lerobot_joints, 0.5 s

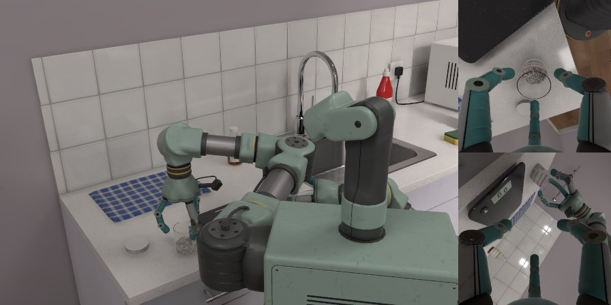R joints 53 14 -53 110 -124 53 150, 463 174 132, 13 97 -21, -9 22 97, 84, tips 0 -50 147, 43 25 147, -43 25 147. L joints 93 -17 82 115 43 120 86, 390 417 72, 0 0 -100, -70 -71 0, 74, tips 0 45 147, 39 -22 147, -39 -22 147. Torso joints 334. Camera -634 41 735, 89 22 -39, 22 -97 -4
{"right_j1.pos": 53.1, "right_j2.pos": 14.0, "right_j3.pos": -53.2, "right_j4.pos": 109.8, "right_j5.pos": -123.6, "right_j6.pos": 52.7, "right_j7.pos": 149.9, "right_grip.pos": 59, "right_thumb_x.pos": 0.0, "right_thumb_y.pos": -50.5, "right_thumb_z.pos": 146.9, "right_index_x.pos": 43.3, "right_index_y.pos": 24.8, "right_index_z.pos": 146.7, "right_middle_x.pos": -43.3, "right_middle_y.pos": 24.8, "right_middle_z.pos": 146.7, "left_j1.pos": 93.4, "left_j2.pos": -16.8, "left_j3.pos": 81.9, "left_j4.pos": 114.9, "left_j5.pos": 42.7, "left_j6.pos": 119.5, "left_j7.pos": 86.1, "left_grip.pos": 52, "left_thumb_x.pos": 0.0, "left_thumb_y.pos": 44.6, "left_thumb_z.pos": 146.8, "left_index_x.pos": 39.4, "left_index_y.pos": -22.4, "left_index_z.pos": 146.8, "left_middle_x.pos": -39.4, "left_middle_y.pos": -22.5, "left_middle_z.pos": 146.8, "t1.pos": 334.5}

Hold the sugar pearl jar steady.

{"right_j1.pos": 53.1, "right_j2.pos": 14.0, "right_j3.pos": -53.2, "right_j4.pos": 109.8, "right_j5.pos": -123.6, "right_j6.pos": 52.7, "right_j7.pos": 149.9, "right_grip.pos": 59, "right_thumb_x.pos": 0.0, "right_thumb_y.pos": -50.3, "right_thumb_z.pos": 146.9, "right_index_x.pos": 43.0, "right_index_y.pos": 25.5, "right_index_z.pos": 146.8, "right_middle_x.pos": -43.0, "right_middle_y.pos": 25.5, "right_middle_z.pos": 146.8, "left_j1.pos": 93.2, "left_j2.pos": -16.8, "left_j3.pos": 81.9, "left_j4.pos": 114.8, "left_j5.pos": 42.9, "left_j6.pos": 119.6, "left_j7.pos": 86.2, "left_grip.pos": 39, "left_thumb_x.pos": 0.0, "left_thumb_y.pos": 35.0, "left_thumb_z.pos": 146.9, "left_index_x.pos": 30.8, "left_index_y.pos": -17.7, "left_index_z.pos": 146.8, "left_middle_x.pos": -30.8, "left_middle_y.pos": -17.7, "left_middle_z.pos": 146.8, "t1.pos": 334.5}
